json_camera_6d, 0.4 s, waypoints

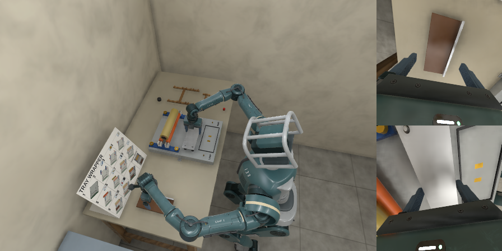R 34 38 1563, 5 62 78, 96 18 -21, 80. L -194 388 1276, 5 62 79, 26 -77 59, 106. Base. Camera 1334, -5 -62 -78
{"right": {"position": [0.034, 0.038, 1.563], "rotation": [0.268, -0.760, 0.592, 0.962, 0.180, -0.205], "gripper": 0.080}, "left": {"position": [-0.194, 0.388, 1.276], "rotation": [-0.966, -0.174, 0.194, 0.256, -0.767, 0.588], "gripper": 0.106}, "base": [0.000, 0.000, 0.000]}

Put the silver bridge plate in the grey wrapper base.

{"right": {"position": [0.034, 0.037, 1.562], "rotation": [0.268, -0.760, 0.592, 0.962, 0.179, -0.205], "gripper": 0.095}, "left": {"position": [-0.192, 0.412, 1.307], "rotation": [-0.966, -0.174, 0.194, 0.256, -0.767, 0.588], "gripper": 0.106}, "base": [0.000, 0.000, 0.000]}
